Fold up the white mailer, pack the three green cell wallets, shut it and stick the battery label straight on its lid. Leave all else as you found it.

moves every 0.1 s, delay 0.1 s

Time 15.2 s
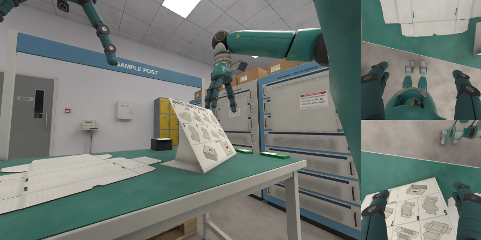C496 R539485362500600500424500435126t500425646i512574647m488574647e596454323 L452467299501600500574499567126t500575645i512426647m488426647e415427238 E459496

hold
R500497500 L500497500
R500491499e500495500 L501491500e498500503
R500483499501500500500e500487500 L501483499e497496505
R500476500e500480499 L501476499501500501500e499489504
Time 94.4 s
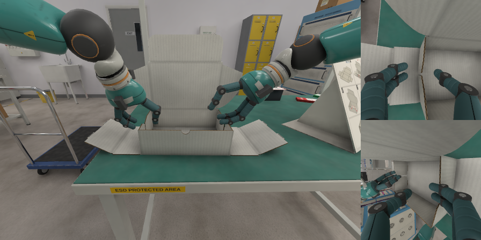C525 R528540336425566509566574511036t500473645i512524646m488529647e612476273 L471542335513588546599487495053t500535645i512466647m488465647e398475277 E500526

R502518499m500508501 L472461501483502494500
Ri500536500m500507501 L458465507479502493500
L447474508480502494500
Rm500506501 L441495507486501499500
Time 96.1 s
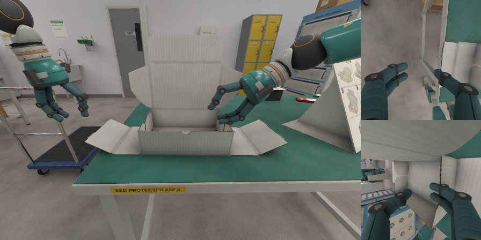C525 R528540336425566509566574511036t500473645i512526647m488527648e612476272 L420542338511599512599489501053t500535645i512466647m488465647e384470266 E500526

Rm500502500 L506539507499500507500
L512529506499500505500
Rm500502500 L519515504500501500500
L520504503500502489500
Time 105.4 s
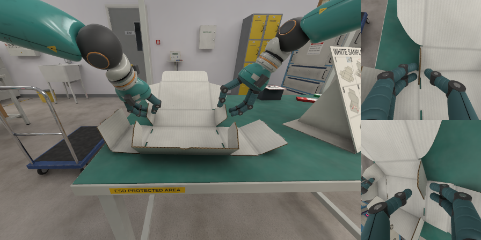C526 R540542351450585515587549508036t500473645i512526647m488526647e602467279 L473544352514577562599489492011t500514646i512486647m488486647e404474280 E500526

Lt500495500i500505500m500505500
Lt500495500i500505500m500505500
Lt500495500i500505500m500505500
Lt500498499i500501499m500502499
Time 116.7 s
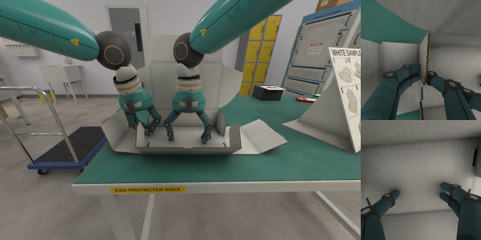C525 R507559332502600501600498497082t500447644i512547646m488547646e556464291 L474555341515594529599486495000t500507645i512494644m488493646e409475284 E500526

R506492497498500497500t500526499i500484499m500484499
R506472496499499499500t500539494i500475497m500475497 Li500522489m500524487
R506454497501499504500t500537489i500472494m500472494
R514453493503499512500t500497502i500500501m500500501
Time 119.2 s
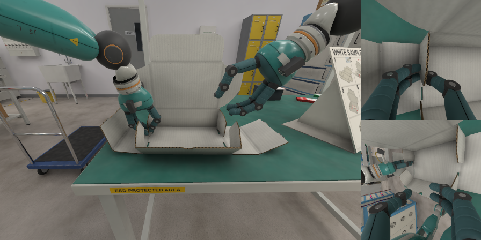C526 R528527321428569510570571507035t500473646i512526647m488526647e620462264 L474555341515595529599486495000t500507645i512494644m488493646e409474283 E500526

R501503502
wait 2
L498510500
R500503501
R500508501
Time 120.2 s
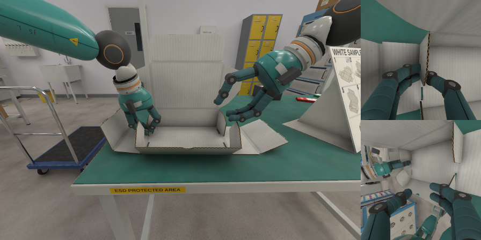C526 R528532321428569510570571507035t500473646i512526647m488526647e620466265 L474554341515595529599486495000t500507645i512494644m488493646e409474283 E500526

R500506503
R501505507
R500505511499501500500
R500506514
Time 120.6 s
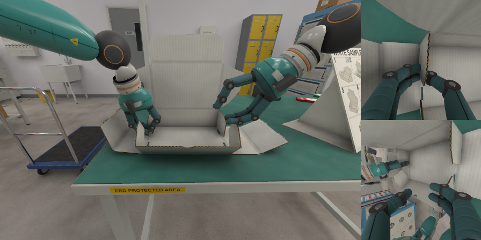C525 R529534323428569510570571507034t500473646i512526647m488522646e618467266 L474555341515595529599486495000t500507645i512494644m488493646e409474283 E500526

R500507515m500505501
R500508515e493506507
R500509514m500506501e493506507
R500510513m500507501e493508507
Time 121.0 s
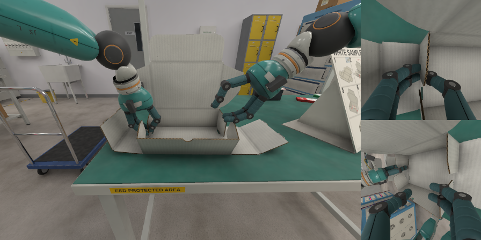C525 R529536329429569510570571507033t500473646i512526647m488522646e615469269 L474555341515595529599486495000t500507645i512494644m488493646e409474283 E500526

R501511513m500508501e493510506
R500512512e493510506 L498509500
R500512510500500501500m500508501
R500509506500500502500
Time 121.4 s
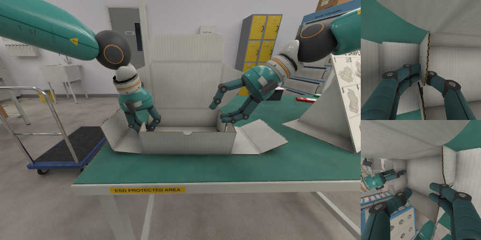C526 R529539334429569510570571507034t500473646i512526647m488524646e612473272 L474554341515595529599486495000t500507645i512494644m488493646e409474283 E500526

R501505503500499503500m500508502
R501504501500499504500
R501503501499500504500m500508502
Rm500508501
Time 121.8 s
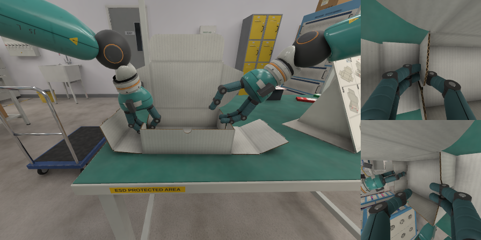C526 R529540335426566510567574508035t500473646i512526647m488525647e613476271 L474554341515595529599486495000t500507645i512494644m488493646e409474283 E500526

R500504500500500501500
hold
hold
hold
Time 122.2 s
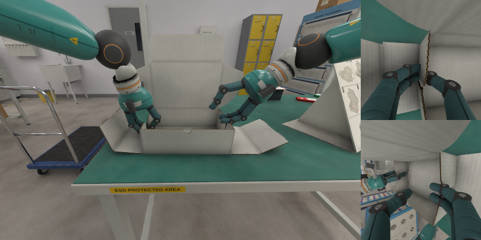C526 R529540335425565510566575508035t500473646i512526647m488525647e613476271 L474554341515595529599486495000t500507645i512494644m488493646e409474283 E500526

R500507500m500508501
R500510500
R500512500m500509501
R500513500 L499510500
R500514499m500514502
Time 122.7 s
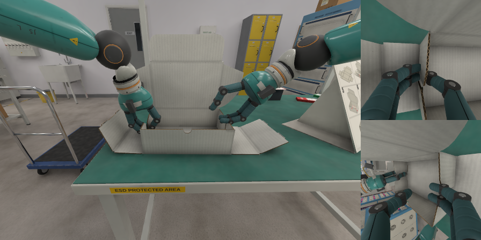C525 R529541336425565511566574508031t500473646i512524646m488520645e613477271 L474554341515595529599486495000t500507645i512494644m488493646e409474283 E500526

R499514499m500516503
Ri500505501m500518504
R499513499m500521504
Ri500507502m500523504
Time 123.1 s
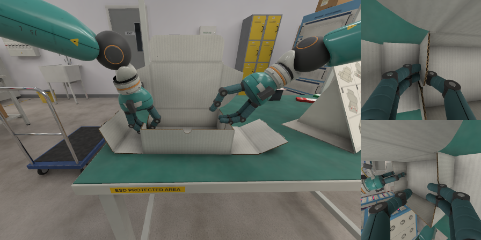C525 R529541336426566511567574508029t500473646i512521646m488518645e613477272 L474555341515595529599486495000t500507645i512494644m488493646e409474284 E500526

Ri500508502m500524504 Li500520491
Ri500509502m500526504 Lt500480488i500513495m500517491
R499515499i500509502m500527503 Lt500495498i500504499m500504498
Ri500510502m500528503 Lt500501500i500499500m500499500
Rm500529503 Lt500502500i500498500m500497500
Ri500511502m500530503 Lt500503499i500497500m500496500
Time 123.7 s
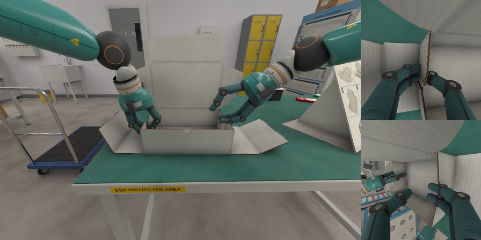C525 R529541336426566511567574508030t500473646i512522646m488519646e613477272 L474556341514595528599486495000t500510645i512493644m488492646e410475284 E500526

Rm500531502 Lt500505500i500494501m500493501
R500516499i500512502m500532502 Lt500515500i500484502m500482501
Ri500513502m500532501 Lt500522500i500477502m500471501
Ri500514502 Lt500520500i500479501m500465500
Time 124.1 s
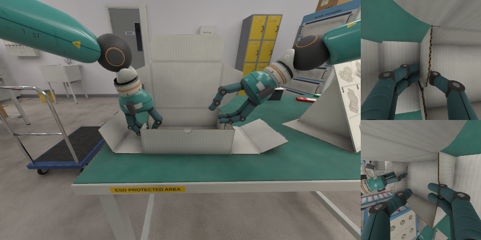C525 R529541336426566511567574508032t500473646i512522646m488523647e612476272 L474556341515595528599486495017t500519645i512483646m488487644e410475284 E500526

Rm500530501 Lm500466500
Ri500515502 Lm500470500
Rm500530501 Lm500476501
Ri500515502
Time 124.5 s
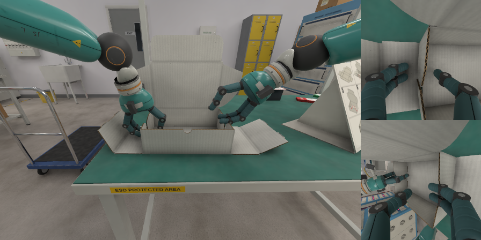C525 R529541336426566511567574508033t500473646i512523646m488524647e612477272 L475555341515595528599486495054t500535645i512466646m488462643e410475284 E500526

Ri500516502 Lm500484502
Rm500531500 L496503501m500487503
Ri500517502 L494493498500500500500m500488503
L493480495m500492503
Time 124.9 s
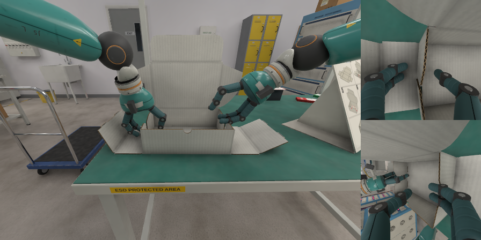C525 R529541336426566511567574508033t500473646i512523646m488525647e612476272 L474554340514595527599487495059t500536645i512466646m488454645e409474283 E500526

Ri500517502 L493464492m500505501
R502517498i500517502 L490458491499500499500m500515500
Ri500517502 L479461496495501496500m500515499
Rm500529501 L467467502491502492500
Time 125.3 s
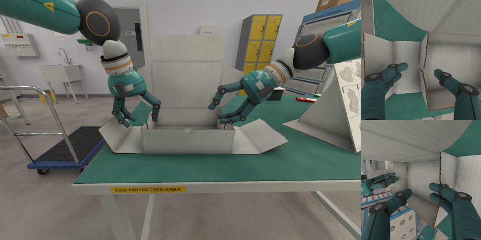C525 R529540336426566511567574508035t500473646i512525646m488527646e612476272 L470539336516595527599485495057t500536645i512466646m488458647e400465279 E500526

L453475506490503489500m500505500
Rm500528501 L445486508491503489500
Ri500516502 L441501510494502490500
R503518498m500527501 L443514511496501491500
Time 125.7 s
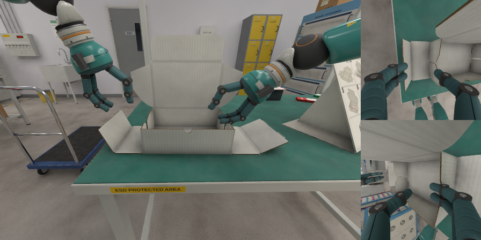C525 R529540336426566511567574508036t500473646i512526647m488527647e613476272 L450529337531594514595470494053t500536645i512466646m488465647e387465269 E500526

L447522510497501491500
Rm500526501 L456525508498502492500
L470525505498501493500e497515496
Rm500525501 L484521503498501495500
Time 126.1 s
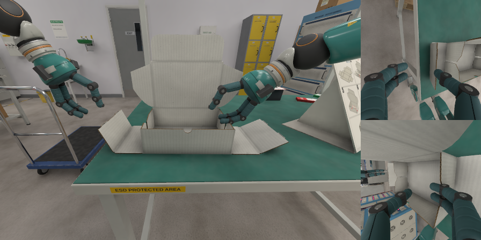C525 R529540336426566511567574508036t500473646i512526647m488527647e613476272 L429538340543590510590457494053t500536645i512466646m488465647e383472265 E500526

Ri500515502 L493512503
L498506502500500499500
Rm500524502
L501502501
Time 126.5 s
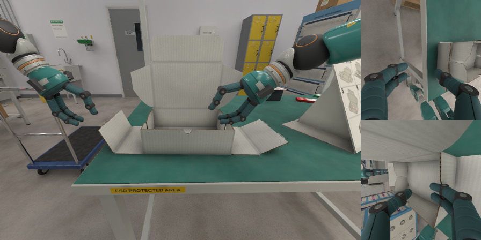C525 R529540336426566511567574508036t500473646i512526647m488527647e612476272 L426542340547588509588453493053t500536645i512466646m488465647e383475265 E500526

Rm500523502 L503504502
Rm500523501 L506512502500500497500
Ri500514502 L509522503500500493500
Rm500523501 L512530503500501491500
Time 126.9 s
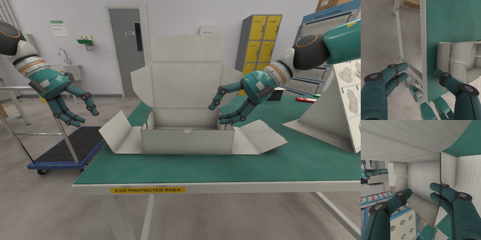C525 R529540336426566511567574508036t500473646i512526647m488527648e612476272 L427545340550586510587451493053t500536645i512466646m488465647e384479265 E500526

Rm500522501 L515532503500501490500
L517528503500500491500
Rm500522501 L518521502500500493500
R501517498m500522501 L517514502500501496500
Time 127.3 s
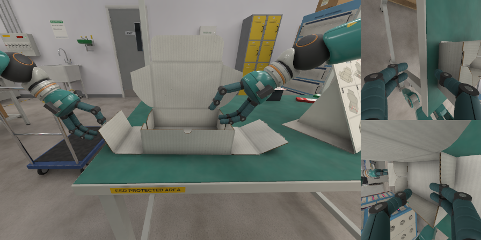C525 R529541336426566511567574508035t500473646i512525647m488526647e613476272 L434557341561579509579439492053t500536645i512466646m488465647e388489266 E500526

L515507502500500497500
Rm500521501 L512498502500500497500
L509491501
L509484501500500498500
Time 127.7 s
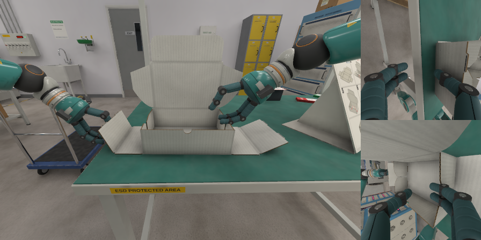C525 R529541336426566511567574508035t500473646i512525647m488526647e612476272 L440558341565575509576436492053t500536645i512466646m488465647e389490267 E500526

L512480501500500497500
Rm500521501 L517479502500501495500
L522479502501501494500t500501501
Rm500520501 L526482502502501493500
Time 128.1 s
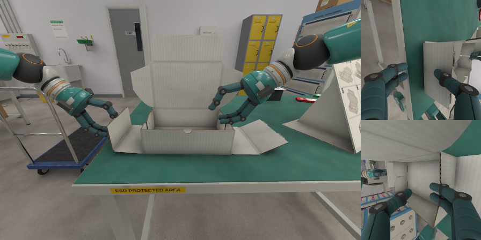C525 R529541336426566511567574508035t500473646i512526647m488526647e612476272 L446549341569572509572432491053t500535645i512466646m488465647e388487267 E500526

L524487502502501494500
R501517498 L515494502501501496500
hold
hold
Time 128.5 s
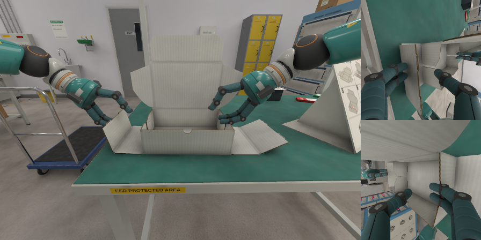C525 R529541336426566511567574508035t500473646i512525647m488526647e612476272 L454543341574567510567427488054t500536646i512465646m488465647e388488267 E500526

hold
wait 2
L501503502
L501503503
hold
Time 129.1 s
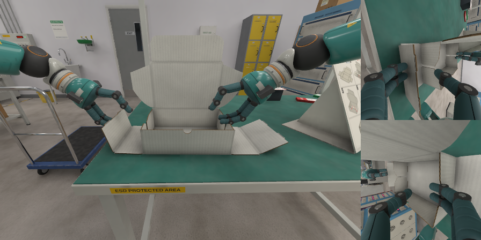C525 R529541336426566511567574508035t500473646i512525647m488526647e612476272 L454544342574566510567427488054t500536646i512465646m488465647e389488267 E500526

hold
Rm500520501 L500501501500499501500t500499499m500501500
Ri500516502 L498501497501499505500t500494499i500505500m500505500
L496502492502498510500e490480496
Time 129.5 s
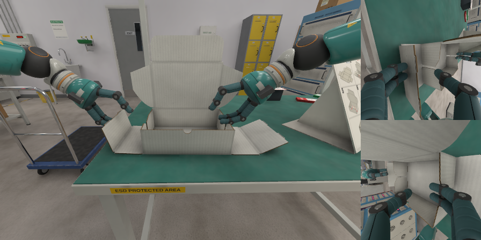C525 R529541336426566511567574508035t500473646i512525647m488525647e612476271 L454544341573567511568428488053t500536646i512466646m488465647e387487267 E500526

L496503494501497514500t500495500m500505500e493476499
L497503498500497516500t500496500i500505500m500505500
L498504500500498517500t500496500i500505500m500505500
Rm500520502 L498503500500498516500t500496500m500505500
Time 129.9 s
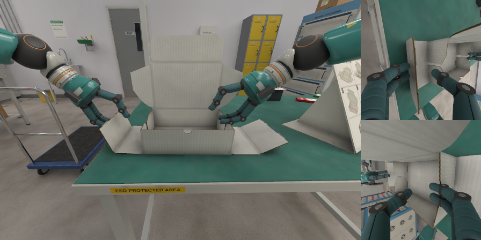C525 R529541336426566511567574508035t500473646i512525647m488526646e613476272 L452545339557581514582444490041t500529645i512471646m488471647e386477268 E500526

L499504500500498515500t500496500i500505500m500505500
L500504500500498514500t500496500i500504500m500505500
L500504500499498512500t500496500i500504500m500505500
L499504500500498510500t500496500i500504500m500505500
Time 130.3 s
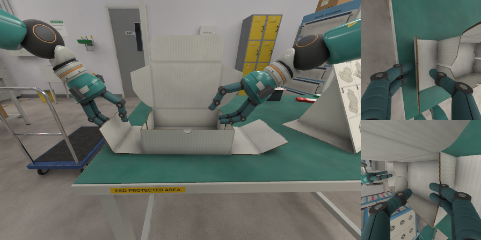C525 R529541336426566511567574508035t500473646i512525647m488526647e613476272 L451546338538591516593463493031t500524645i512477646m488477647e389471271 E500526

Ri500517501 L498503500500499506500t500496500i500504500m500505500
L497502500t500496500i500504500m500505500
L497502501t500496500i500504500m500505500
L497503502t500496500i500504500m500505500
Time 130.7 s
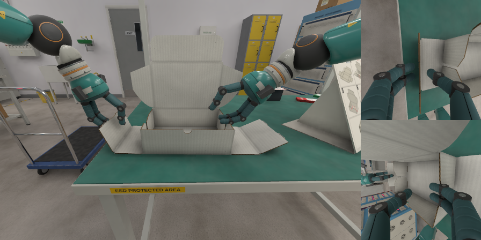C525 R529541336426566511567574508035t500473646i512525646m488526647e613476272 L450547338531594516595470494021t500520645i512481646m488483647e390470271 E500526

Rm500519502 L497503502t500496500i500504500m500505500
L497502502t500496500i500504500m500505500
L497502502t500496500i500504500m500505500
Ri500517502 L497502502t500496500i500504500m500505500
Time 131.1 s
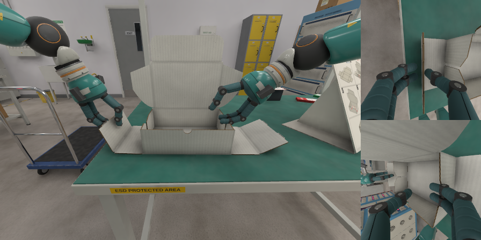C525 R529541336426566511567574508035t500473646i512525646m488526647e613476272 L448547338531594516595469494011t500515645i512485646m488489647e389470271 E500526

Lt500496500i500504500m500505500
Lt500496500i500504500m500505500
Lt500496500i500505500
Lt500501500i500505500
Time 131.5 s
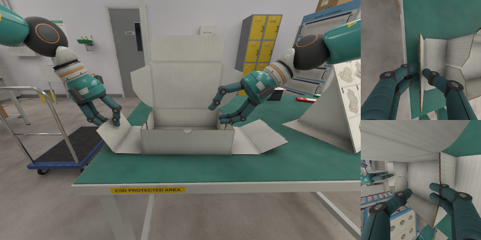C525 R529541336426566511567574508035t500473646i512525646m488526647e613476272 L448548338531594516595469494002t500511645i512490646m488493647e389470271 E500526

Lt500501500i500505500m500501499
L501500502500500501500t500495498i500503499m500505498
L502498502500499503500t500484493i500508496m500512495
Ri500517503 L505493502500499505500t500475487i500515492m500518491
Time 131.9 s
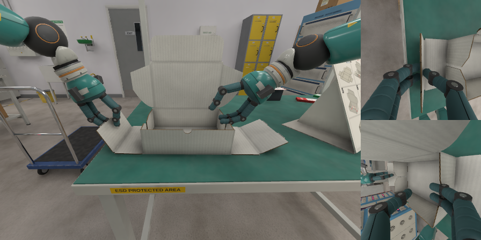C525 R529541336426566511567574508035t500473646i512525646m488526647e613476272 L448547338530594517595471494000t500511645i512493647m488495647e390470271 E500526

L508488502500499508500t500474485i500517490m500520489
Rm500519503 L512484501499498512500i500518490m500521488
L516482501499497515500t500476486
L522481501500497518500
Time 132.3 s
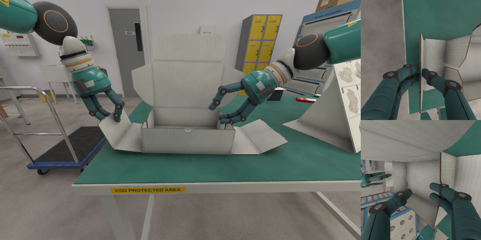C525 R529540336426566511567574508035t500473646i512526647m488525647e613476271 L451541338516597517599484497000t500508645i512494646m488495647e396464276 E500526

Rm500519502 L526482502500497520500i500517491
L529484502500497520500e549481523
L531486502501496519500
Ri500516501 L533490502501496518500
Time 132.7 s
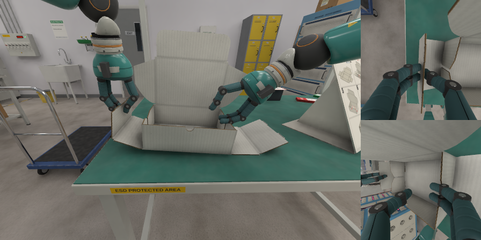C525 R529540336426566511567574508034t500473646i512526647m488524647e613476272 L461534338487598517599513501000t500509645i512495645m488494647e415456285 E500526

Rm500520501 L534494502500497516500i500515492m500523488
L532497502500498514500
L528500502500498512500
L522502502500498508500
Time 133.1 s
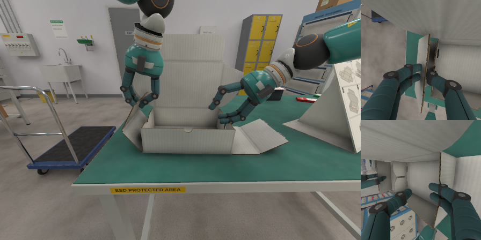C525 R529540336426566512567574509034t500473646i512524647m488526647e613476272 L473530338464592516593535505000t500509645i512495645m488494646e437456289 E500526

Ri500519502 L517503502501499505500t500475485i500514493
L510503501
hold
R502517497i500520502m500518501
